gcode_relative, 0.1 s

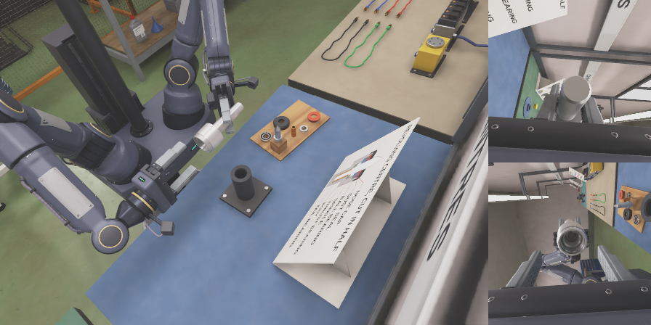R 422 -116 291, 0 100 0, 0 0 -100, 80. L 437 24 290, 71 -70 -1, 0 -1 100, 28. Base. Camera 850 -328 832, -45 41 -79, 79 60 -14

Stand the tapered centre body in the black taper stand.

T1 G91 G1 X-1.4 Y14.8 Z-2.2 A1.0 B0.1 C-0.5 S79.9
T2 G91 G1 X0.0 Y0.0 Z0.0 A0.0 B0.0 C0.0 S16.2
